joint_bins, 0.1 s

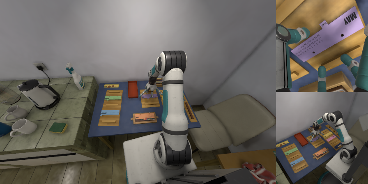R joints 12 42 99 0 38 -2, 598 -111 58, 0 0 -100, 99 -16 0, 80, tips 0 -48 147, 112 -36 130, 28 39 147, -28 39 146, -111 -36 130. Torso joints 702. Base. Camera 17 167 844, 62 -16 -77, -24 -97 0

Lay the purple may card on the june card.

128 129 128 128 127 128 126 128 130 128 128 128 128 127 127 128 129 127 128 128 128 128 128 128 128 128
